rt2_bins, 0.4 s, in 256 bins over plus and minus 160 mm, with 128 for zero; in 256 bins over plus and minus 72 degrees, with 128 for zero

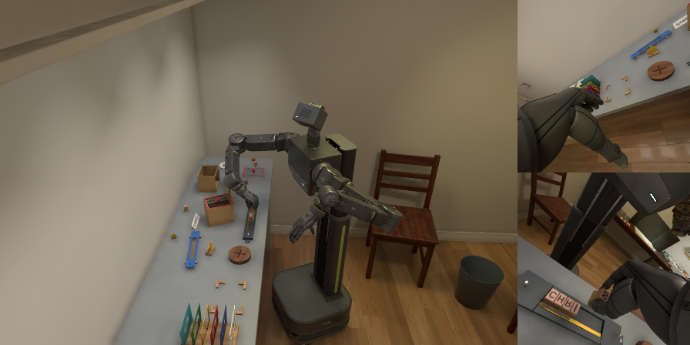R 365 -44 964, 0 1 -100, -86 51 1, 8, tips 13 25 104, 13 53 105, 5 37 59, -8 34 52, -18 33 47. L 302 420 1128, 0 0 -100, -100 0 0, 81, tips 13 10 103, 18 -89 104, 3 -90 105, -11 -90 102, -24 -88 86. Base. Camera 822 1425 2079, -28 -82 -50, -94 33 -2

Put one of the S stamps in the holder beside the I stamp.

0 128 128 128 128 128 128 255 128 124 129 127 132 129 127 128 127 128 128 127 128 129 127 128 128 128 128 128 128 0 128 128 128 128 128 128 128 128 128 128 128 128 128 128 128 138 95 138
